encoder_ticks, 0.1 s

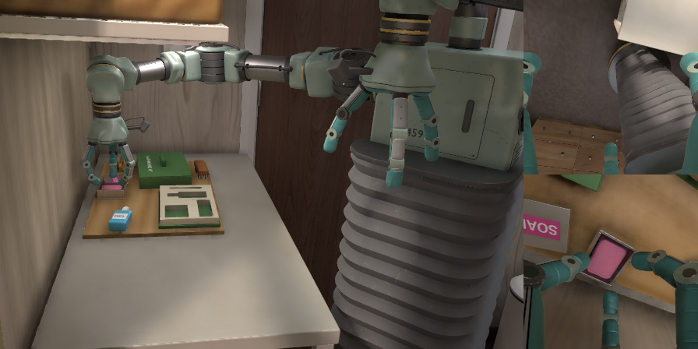R joints 66 84 -69 74 -123 104 93, 375 -659 60, 1 1 -100, 73 68 1, 49, tips 0 -33 147, 28 16 146, -28 16 147. L joints 115 17 -88 93 -107 120 -52, 452 26 294, 0 0 -100, 0 -100 0, 142, tips 0 82 147, 71 -41 147, -71 -41 147. Torso joints 359. Base. Camera 1067 247 488, -78 -53 -34, -58 81 6
2799,3009,1260,2889,647,3228,3112,49,0,-33,147,28,16,146,-28,16,147,3355,2236,1043,3106,836,3413,1451,142,0,82,147,71,-41,147,-71,-41,147,359,0,0,2048

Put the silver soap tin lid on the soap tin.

2798,3015,1260,2892,651,3226,3110,48,0,-30,147,26,15,146,-26,15,147,3355,2236,1043,3106,836,3413,1451,142,0,82,147,71,-41,147,-71,-41,147,359,0,0,2048
